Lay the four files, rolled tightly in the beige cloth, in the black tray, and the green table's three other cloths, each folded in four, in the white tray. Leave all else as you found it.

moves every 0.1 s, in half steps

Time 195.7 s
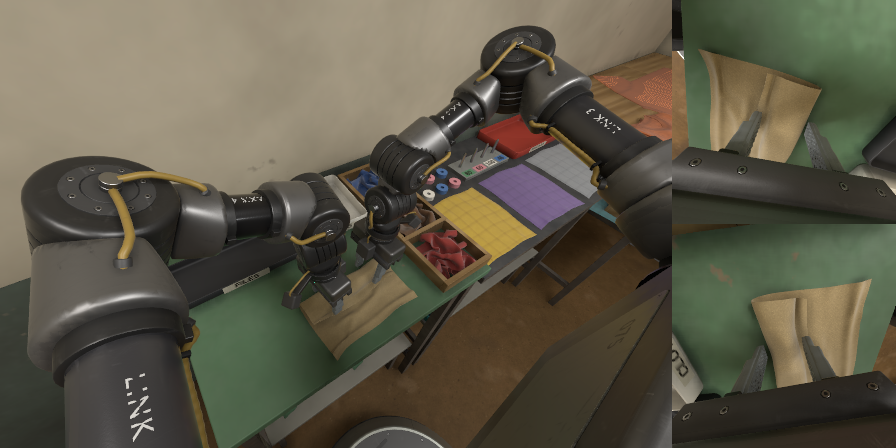C548 R525649346492599494565500424047e574545376 L502649328508599506435501576059e454551290

R500510500 L500512500
R500512500 L500510500
R500512500 L501510498
R500508500 L501508498e503500502
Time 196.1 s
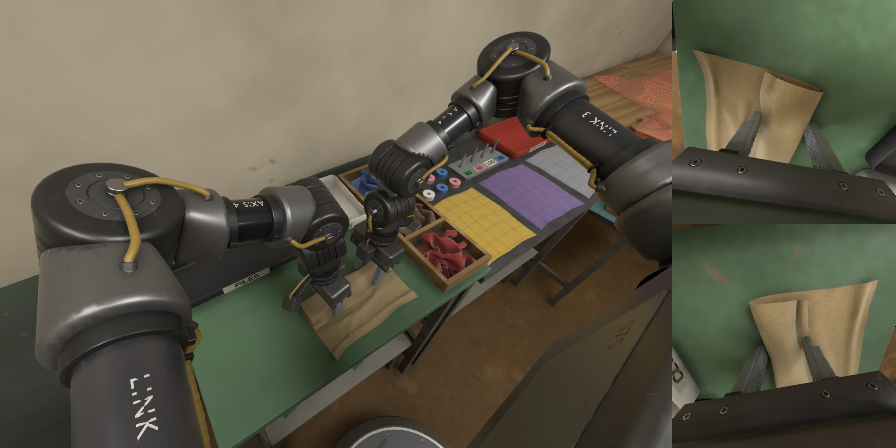C548 R525651346492599494565500424047e574547376 L502651328508599506435501576059e454552290

R500506500 L500506500
L500502500500500500497
hold
hold
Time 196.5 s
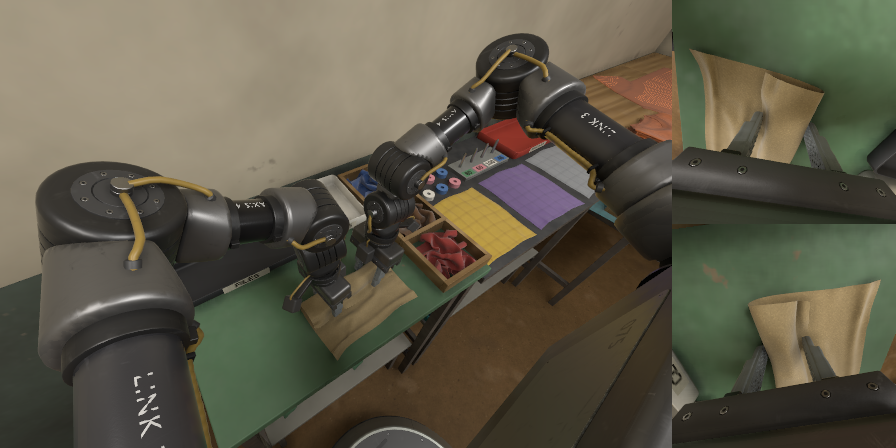C548 R525652346492599494565500424047e574548376 L502652328508599506435501576056e454552290

L500500500
hold
hold
R500500500500502500496 L500500500500500500497
L500500500500500500508
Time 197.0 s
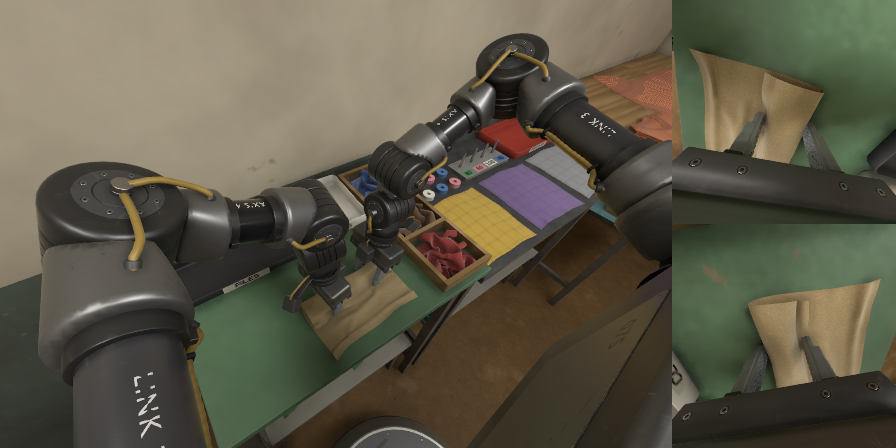C548 R525652346492599494564500423043e574548376 L502652328508599506435501576053e454552290

R500500500500500500493 L500500500500502500497
hold
R500498500500500500496 L500500500500500500490
hold
